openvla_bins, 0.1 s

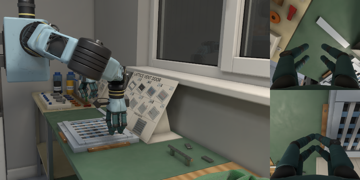R -75 159 999, -3 98 18, -46 -17 87, 0, tips 19 -5 131, 19 5 131, -19 6 130, -19 -5 130. L -283 34 1549, -3 98 18, 90 11 -43, 31, tips 19 24 131, 19 -24 131, -19 -24 131, -19 24 131. Base. Camera 421, 3 -98 -18

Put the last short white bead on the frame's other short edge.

139 123 111 128 128 128 0 128 126 129 128 131 130 128 131 130 128 125 130 138 134 128 129 101 123 72 128 128 128 128 128 128 128 128 128 128 128 128 128 128 128
